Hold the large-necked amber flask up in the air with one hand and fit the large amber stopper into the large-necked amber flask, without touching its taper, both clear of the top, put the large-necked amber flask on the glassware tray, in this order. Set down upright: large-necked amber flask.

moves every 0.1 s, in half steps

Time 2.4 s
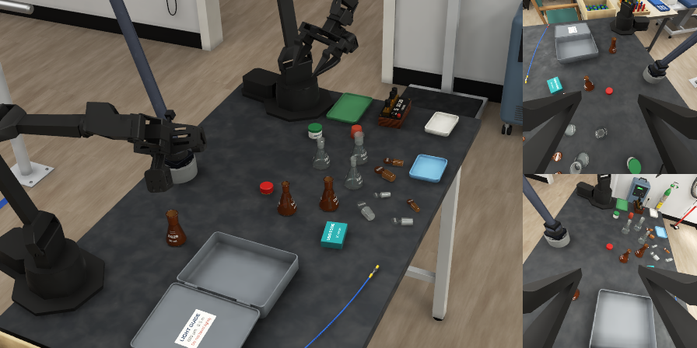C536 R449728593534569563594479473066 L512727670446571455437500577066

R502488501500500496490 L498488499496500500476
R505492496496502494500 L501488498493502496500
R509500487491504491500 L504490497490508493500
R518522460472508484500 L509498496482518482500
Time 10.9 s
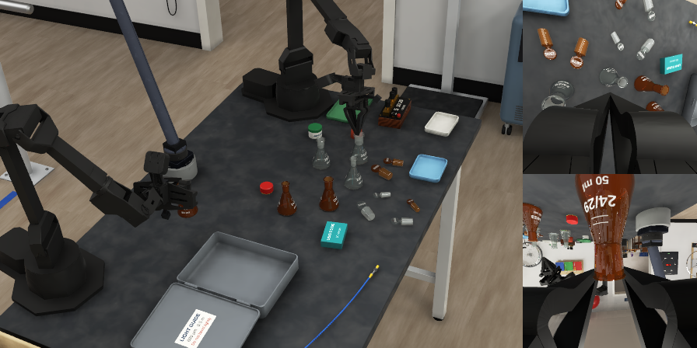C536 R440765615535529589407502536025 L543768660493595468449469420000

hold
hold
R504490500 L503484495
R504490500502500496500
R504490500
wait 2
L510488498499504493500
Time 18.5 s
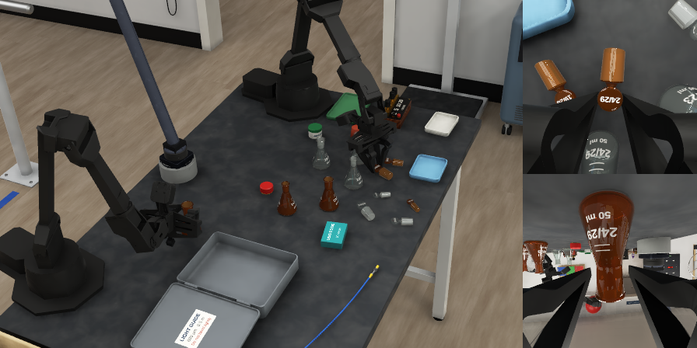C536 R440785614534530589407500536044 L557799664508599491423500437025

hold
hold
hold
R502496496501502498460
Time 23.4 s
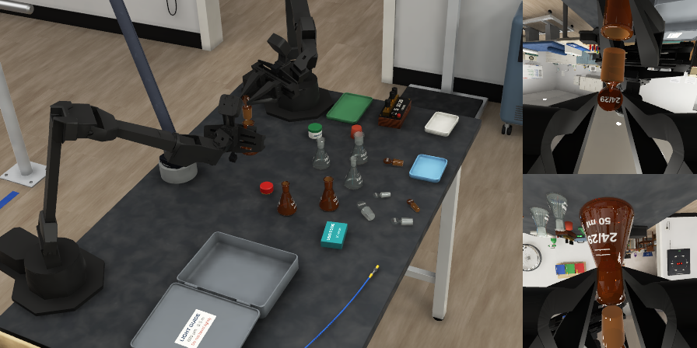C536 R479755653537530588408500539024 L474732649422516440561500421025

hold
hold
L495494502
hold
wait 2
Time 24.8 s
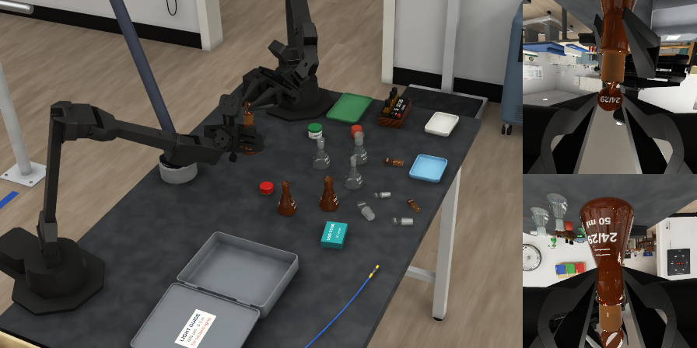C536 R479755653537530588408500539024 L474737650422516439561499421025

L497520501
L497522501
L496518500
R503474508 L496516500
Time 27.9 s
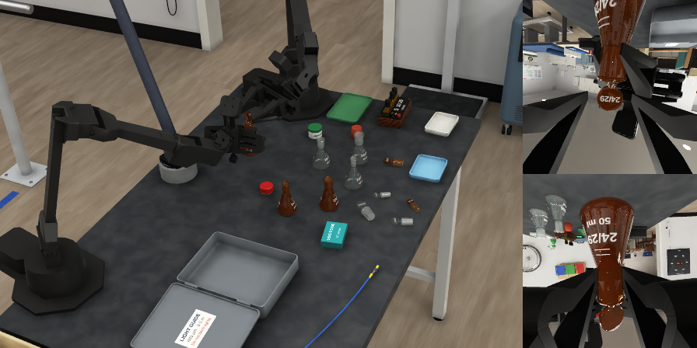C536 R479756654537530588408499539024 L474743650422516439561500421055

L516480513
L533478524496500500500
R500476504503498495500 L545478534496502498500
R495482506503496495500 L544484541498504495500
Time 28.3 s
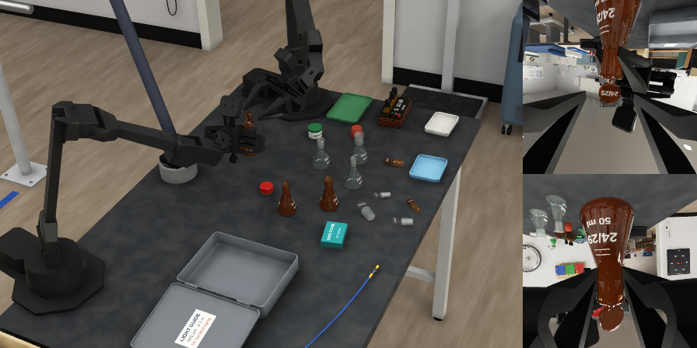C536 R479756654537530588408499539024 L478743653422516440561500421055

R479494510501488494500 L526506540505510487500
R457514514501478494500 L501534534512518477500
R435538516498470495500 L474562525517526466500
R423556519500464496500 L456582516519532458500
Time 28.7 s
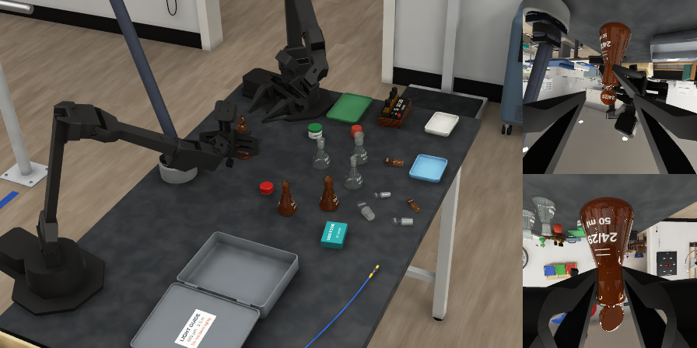C536 R473761655528531591404502529024 L479751659419531450553500415055

R425564520500466496500 L448590505516534459500
R439568518502472496500 L453590499511530465500
R459568515503482499500 L467580494506520476500
R479566510 L480568490
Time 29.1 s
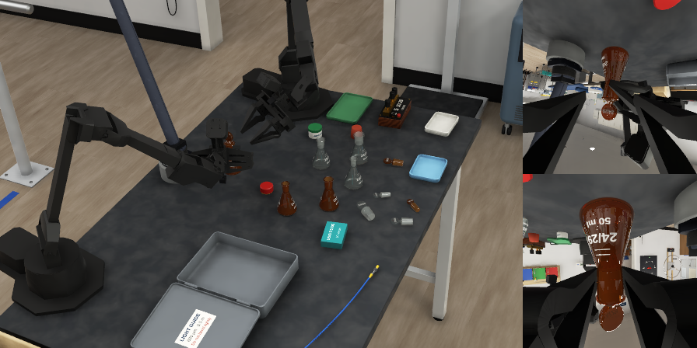C536 R465773657515531594401503515024 L472767660420549465540500408055

R492560507 L488550489
R497550505 L493532492496502498500
R499538506 L496518495
R499526506
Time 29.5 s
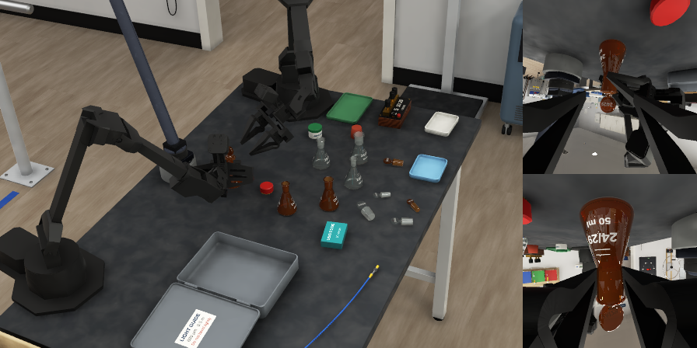C536 R464784657514531594401502514024 L471773659421551466538498408055

R501518507
R501512507
R501506507
R501506507502498496500
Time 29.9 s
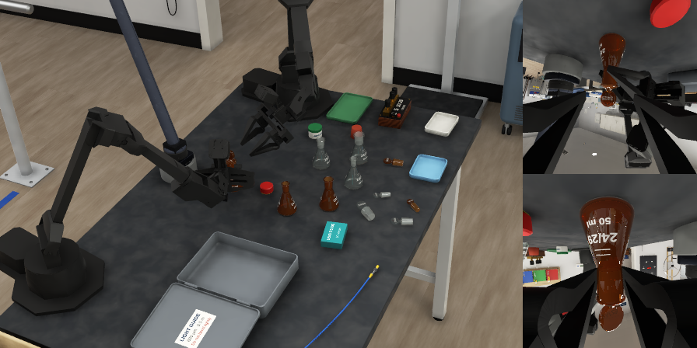C536 R464786657514530594401501515024 L471773659421551466539498408055

R500508504
hold
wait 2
R498498504
R498488504496498498524
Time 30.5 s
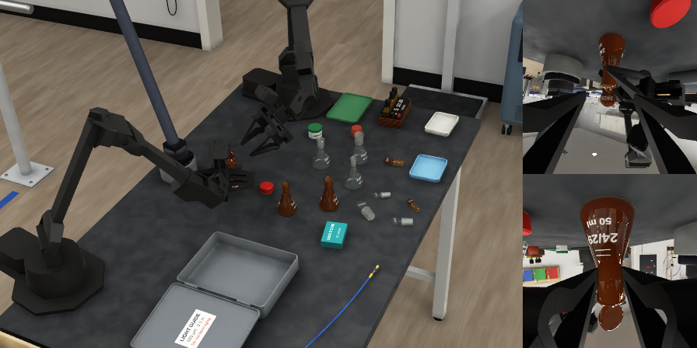C536 R464786657514529595401502514024 L471773659421551466539498408055

R498486504
hold
hold
R502474505503500495500
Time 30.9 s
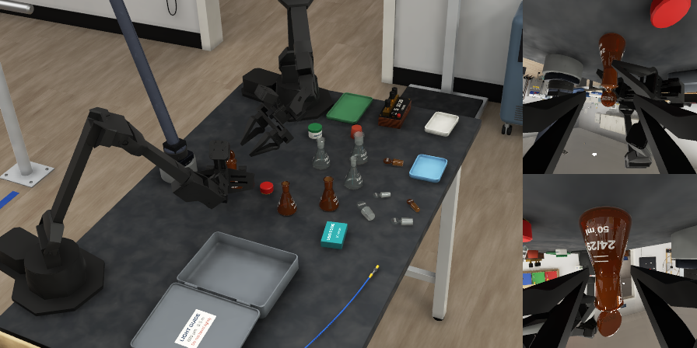C536 R464787657513531594401501514048 L471773659421551466539498408055

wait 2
R502470501
R501466494 L494494499
R498456477 L492498498
R498442456 L486504497
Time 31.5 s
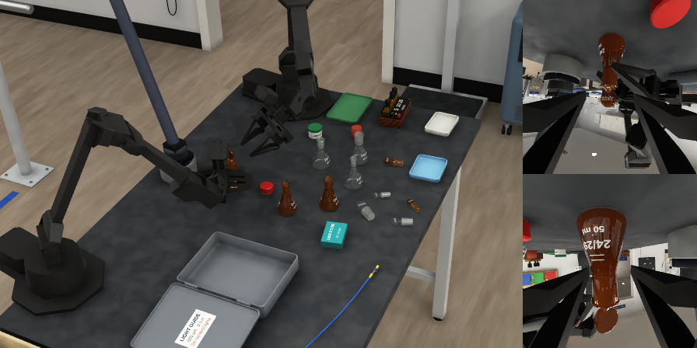C536 R462787656512532594401501513048 L471774658421551466539498408055

R499428436 L479516494496502503500
R501416424505502496518 L471526492495502504500
R495402421 L465528484494502504500
R492392424 L461524480494500504500
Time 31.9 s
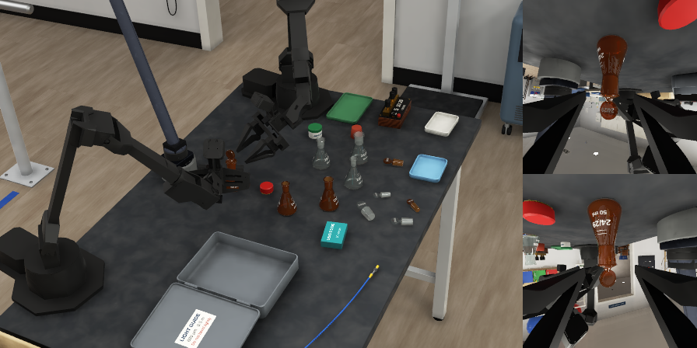C536 R462777645513531594401500514062 L468778657420549466538497407055

R489388429 L460518477494500504500
R490394436 L459512475
R494414450 L462506474
R496434464501500494500 L464502475
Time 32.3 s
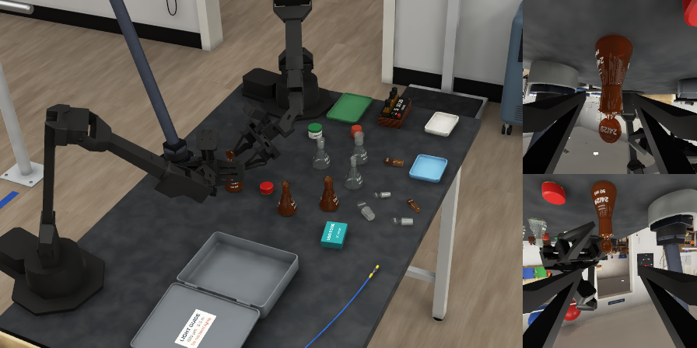C536 R460765635513531594401501514066 L462783655420549466538497408055

R498454479 L469498477
R498466490 L476494481
hold
hold
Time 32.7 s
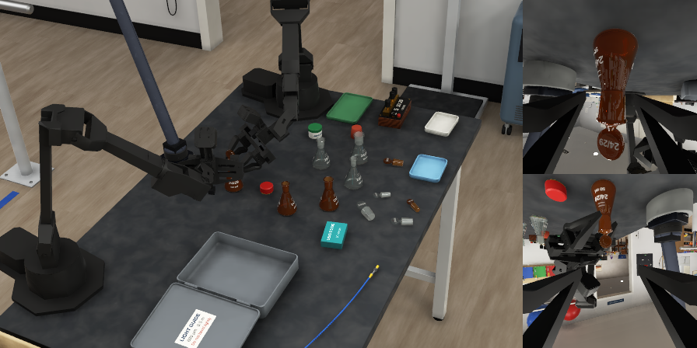C536 R460763634513531594401501513066 L459784654420549466538497408055

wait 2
L494476486493500501500
L491466482492500498500
L489464481493500496500
L489464483493500496500
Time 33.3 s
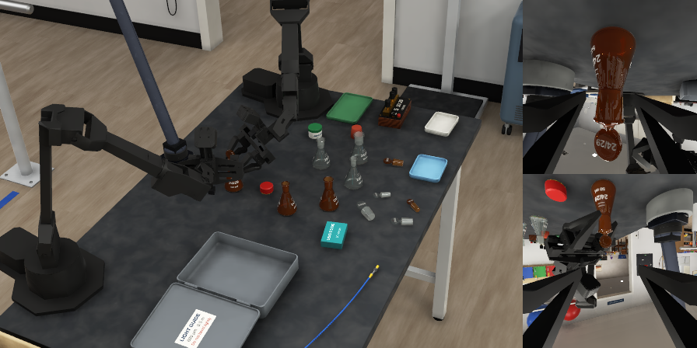C536 R460763634513531594401501513066 L459784653420550465539497408055

L490464484
hold
hold
L493468487491500500460
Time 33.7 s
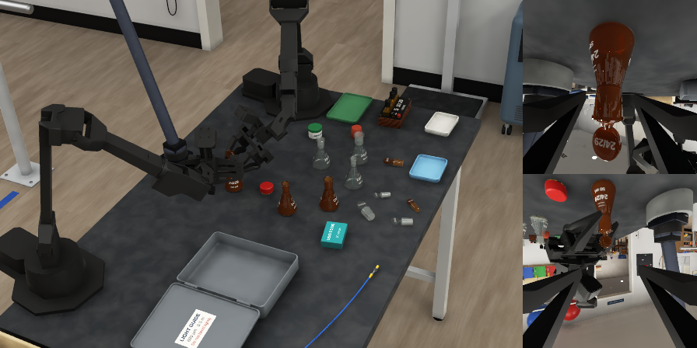C536 R460763634513531594401501513066 L459784652421551465539497408055

L493468487491500500460
L492468489490502502460
L492468489490502502460
L494468490492502503466
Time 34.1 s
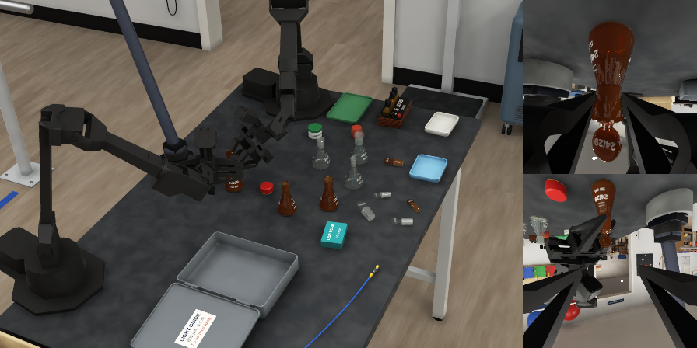C536 R460763634513531594401501513066 L458784652422551465539496408025

L495468488
hold
hold
L495462488
L495452488
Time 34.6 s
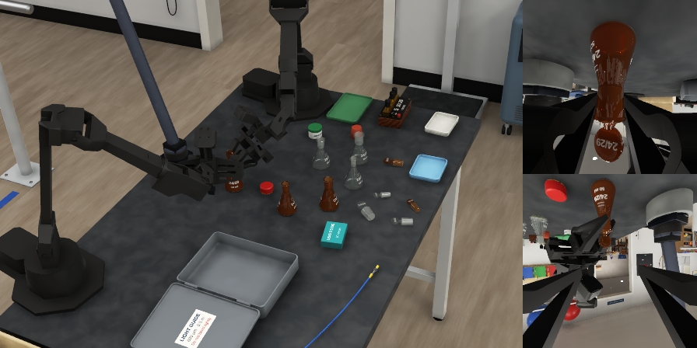C536 R460763634513531594401501513066 L458784653421552466538497408024

L496428487
L494404486
L493382487
L497372492488500501500
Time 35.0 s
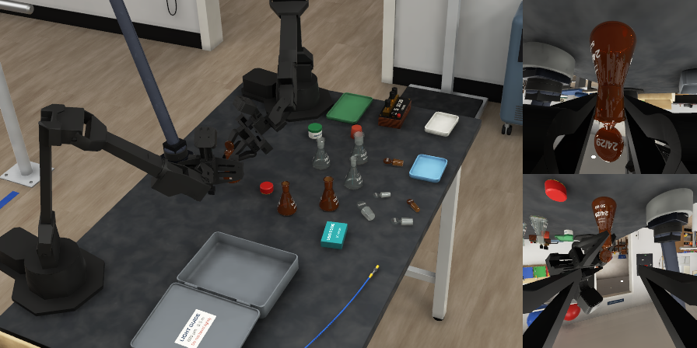C536 R460763634513531594401501513066 L458775652421551466539498408024

L510372494488496501500
L532380494488490501500
L569398493488480501500
L607412492487470500500
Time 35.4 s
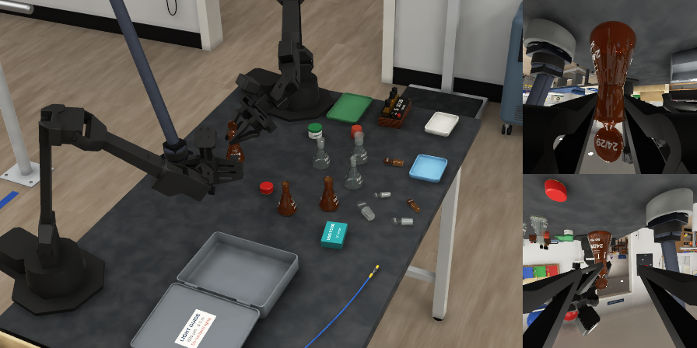C536 R460763634513531594401501513066 L463761652424551460544496410024

L635428495488460501500
L648442501491456500500
L650452505493454501500
L650456505493454501500
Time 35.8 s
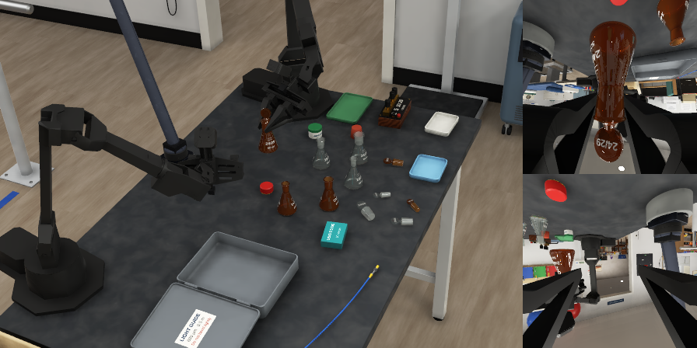C536 R460763634513531594401501513066 L486754652435550443563494423024

L650462505493454501500
L650466505493454501500
L652472506494454499500
L651476508496454500500
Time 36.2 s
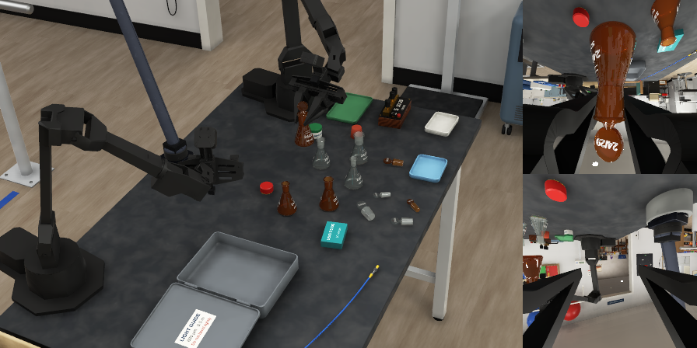C536 R460763634513531594401501513066 L510752653451549428580493441024

L650478509496456500500
L649480511496456500500
L650482509496458500500
L649484507497458501500
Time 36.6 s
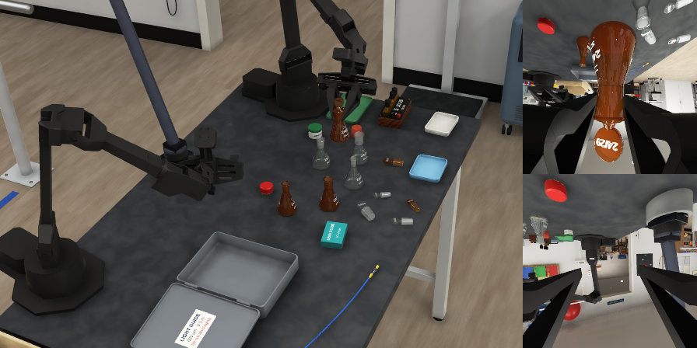C536 R460763634513531594401501513066 L533752655469549419592494461024

L652486501497460501500
L654486498497462501500
L654490498497464501500
L656494499497466501500
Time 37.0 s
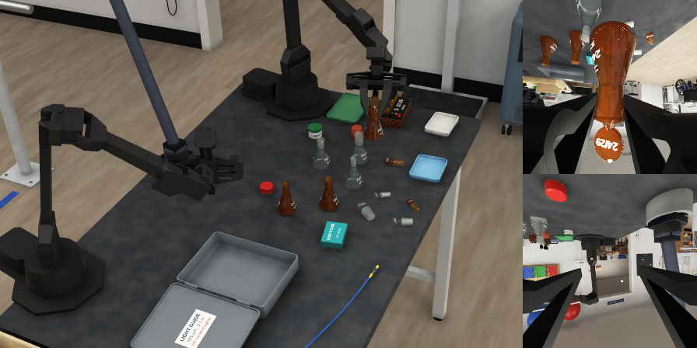C536 R460763634513531594401501513066 L555753655484550415598496480024

L655498500498466499500
L656502503496468498500
L650504505496472498500
L641508505496474498500
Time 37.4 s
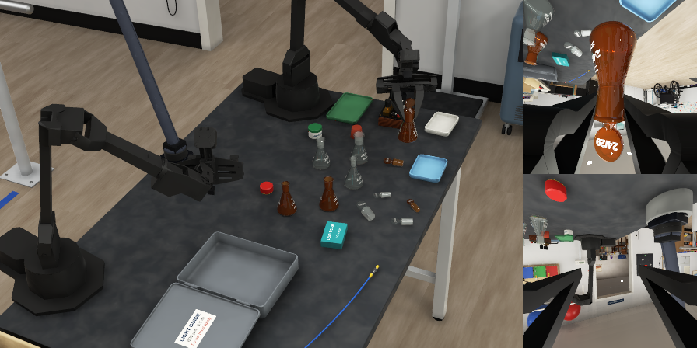C536 R460763634513531594401501513066 L578757657498551414600498496024

L614518505496480498500
L584530503495486497500
L552538500495492497500
L533538497
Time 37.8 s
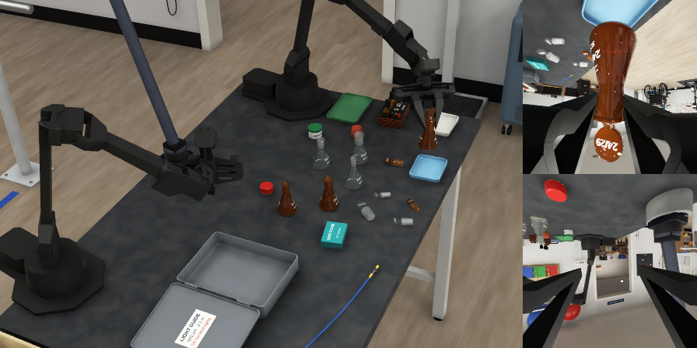C536 R460763634513531594401501513066 L590766658503551414600498503024

L520526497
L513516497
hold
hold
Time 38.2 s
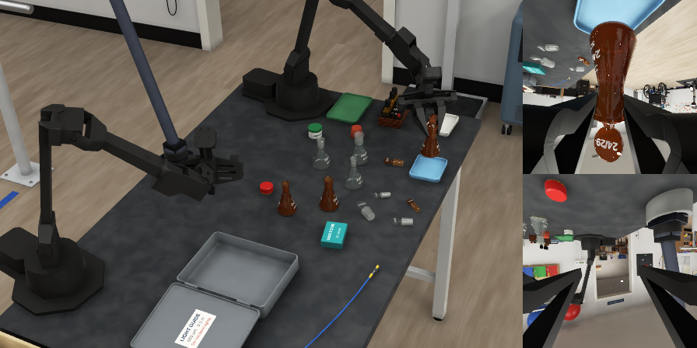C536 R460763634513531594401501513066 L591770657504550414600498503024

hold
hold
L501494498
L498500495499500497500
L496514491
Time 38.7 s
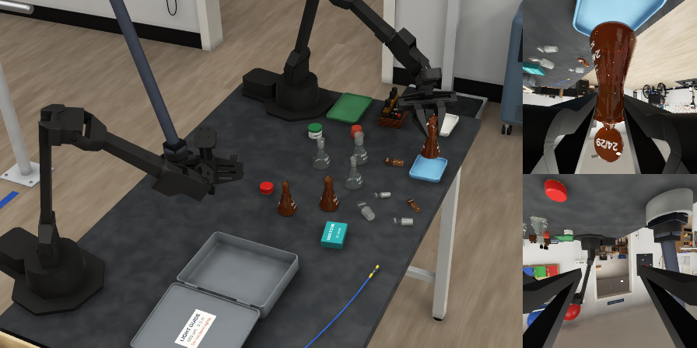C536 R460763634513531594401501513066 L591771657504550414600497504024

L495524488500500496500
L491534487
L491536487499500497500
L494532490
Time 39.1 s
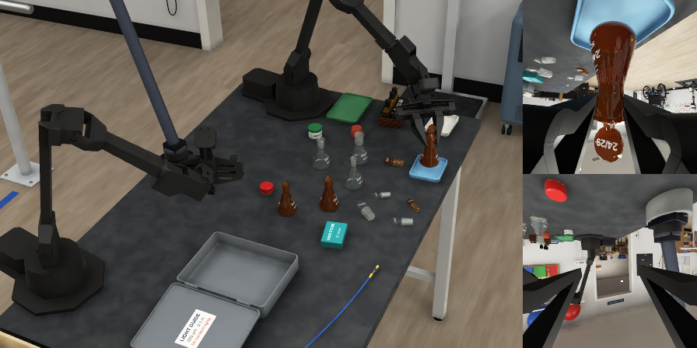C536 R460763634513531594401501513066 L590778656505551414600496503024

L496524494
L498516495
L500512496498500499500
L500506496
